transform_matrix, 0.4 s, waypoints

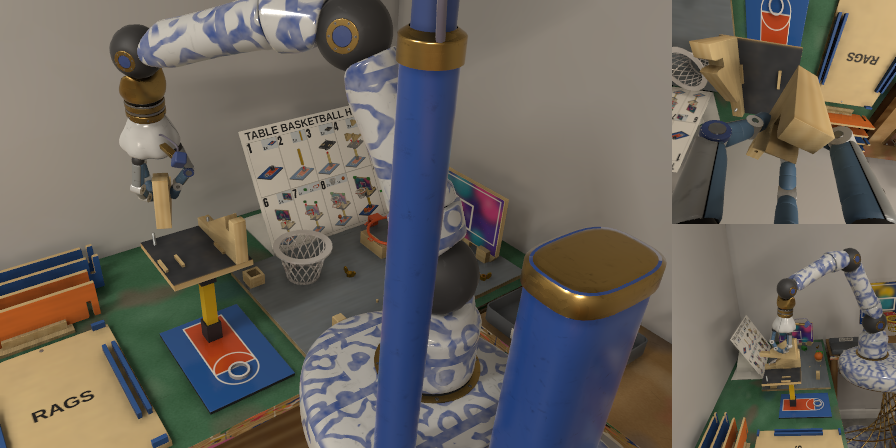R 481 256 1142, 15 -3 -99, 34 94 2, 15, tips 0 -24 146, 6 9 142, -5 9 142. Base. Camera -461 493 1657, 72 -45 -53, -52 -85 1
matrix: -0.929 0.338 0.151 0.481 0.337 0.941 -0.030 0.256 -0.153 0.023 -0.988 1.142; gripper: 0.015; thumb: 0.000 -0.024 0.146; index: 0.006 0.009 0.142; middle: -0.005 0.009 0.142
base: 0.000 0.000 0.000

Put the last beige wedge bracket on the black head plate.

matrix: -0.981 0.005 0.195 0.477 0.002 1.000 -0.015 0.260 -0.196 -0.014 -0.981 1.071; thumb: 0.000 0.013 0.121; index: -0.001 -0.016 0.130; middle: 0.000 -0.017 0.130
